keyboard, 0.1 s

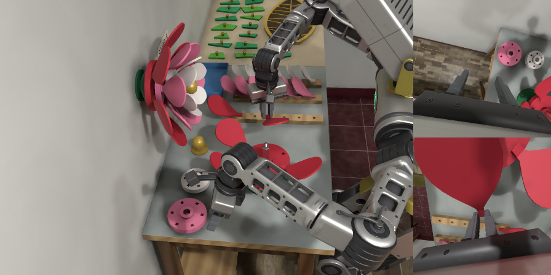R 100 950 1086, 0 100 2, -97 0 -24, 13. L -69 874 646, -34 94 5, 16 0 99, 60. Base. Camera 1086, -7 69 72, 100 10 0

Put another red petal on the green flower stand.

R> d4 r4 s15 q10 x3
